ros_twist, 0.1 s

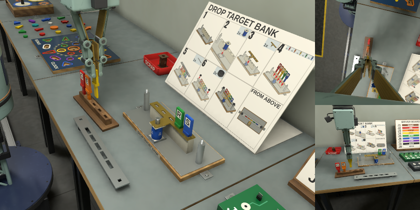R 327 -512 144, 0 0 -100, 100 8 0, 4. Base. Camera 81 -1219 506, 45 71 -54, 86 -51 6

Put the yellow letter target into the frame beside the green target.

twist: {linear: {x: 0.107, y: -0.159, z: 0.074}, angular: {x: 0.02, y: 0.02, z: -0.07}}
gripper: {position: 0.000}
cmd_vel: {linear: {x: 0.000, y: 0.000}, angular: {z: 0.00}}
